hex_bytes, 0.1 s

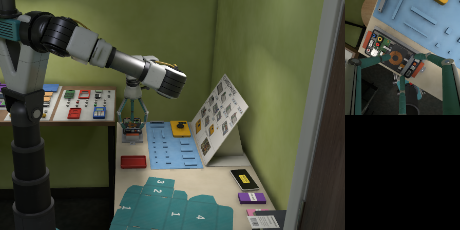R -147 810 1771, -1 99 13, 10 13 -99, 71, tips 0 -41 200, 37 21 199, -36 21 199. Base. Camera 1677, 2 39 92, 100 -4 0

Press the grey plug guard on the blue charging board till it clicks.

800800800800800800B6280083A8007D07E58008317E3800800800800
